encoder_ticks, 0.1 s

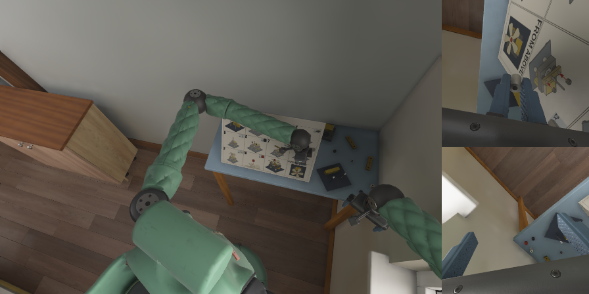R joints -23 133 19 134 114 -56 59, 547 -313 349, 0 0 -100, 11 99 0, 110. L joints 82 33 -93 111 77 -73 14, 702 -17 161, 8 -19 -98, 91 42 0, 14. Torso joints 905. Base. Camera 164 -168 1296, 27 41 -87, 65 -75 -15
1788,3565,2259,3575,3344,1406,2724,110,2979,2422,984,3310,2930,1214,2212,14,905,0,0,2048

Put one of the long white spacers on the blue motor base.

1788,3565,2259,3575,3344,1406,2724,110,2981,2354,982,3251,2930,1218,2222,10,905,0,0,2048
